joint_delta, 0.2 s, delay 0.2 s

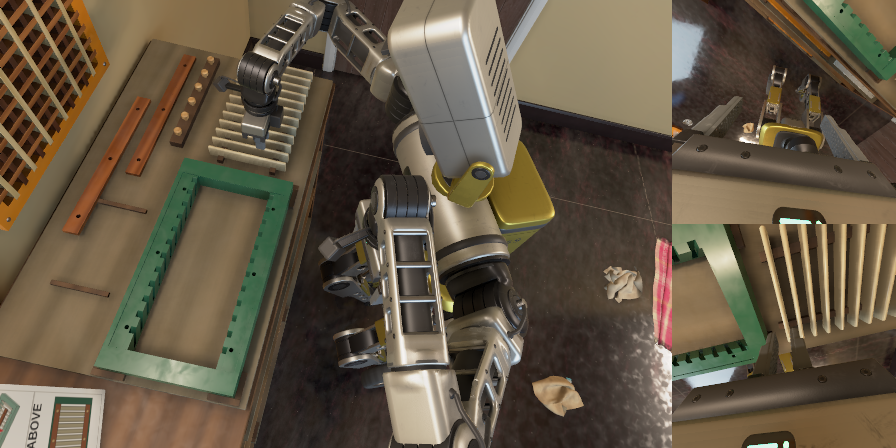R joints 91 69 -81 125 -84 101 -101, 343 -278 138, -2 -5 -100, -39 -92 6, 18. L joints 127 37 -77 130 -45 96 -81, 217 103 285, 0 0 -100, 0 -100 0, 110. Torso joints 364. Base. Camera 403 340 950, -20 -42 -89, -97 20 12

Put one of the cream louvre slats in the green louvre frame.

R411510453507397416492500 L500501500500500500500500 B500500500
